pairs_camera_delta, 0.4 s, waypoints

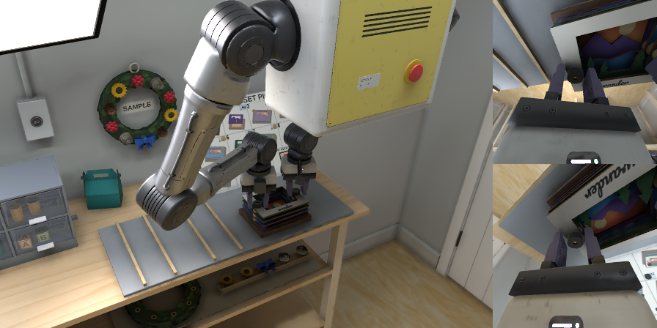R 150 75 1290, -1 86 51, -99 4 -10, 33. L 32 106 1234, -1 86 50, 99 -4 10, 33. Base. Camera 814, 1 -86 -51

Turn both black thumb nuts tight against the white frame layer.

R: position x=+0 y=+0 z=+0 rotation rx=+0.5 ry=-36.2 rz=-21.4 | L: position x=+1 y=+0 z=+0 rotation rx=+0.9 ry=-36.4 rz=-21.2 | base forward=+0 left=+0 turn_left=+0.0
